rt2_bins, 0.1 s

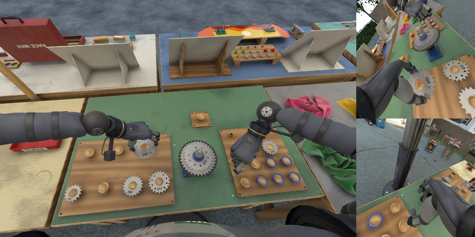R 297 -267 126, -23 -12 -97, -57 82 3, 31, tips 16 15 107, 16 79 107, 6 44 74, -10 40 66, -22 39 59. L 408 105 138, 1 -1 -100, -26 97 -1, 75, tips 15 -1 125, 24 -89 126, 6 -92 125, -10 -43 56, -22 -42 51. Base. Head -5 55. Camera 121 -4 720, 57 -5 -82, -8 -100 0

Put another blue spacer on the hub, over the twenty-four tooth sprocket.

0 125 119 122 128 128 127 172 128 128 128 128 128 128 128 128 128 128 128 128 128 128 128 125 118 133 128 127 126 96 128 128 128 128 128 128 128 128 128 128 128 128 128 128 128 128 128 128 128 128
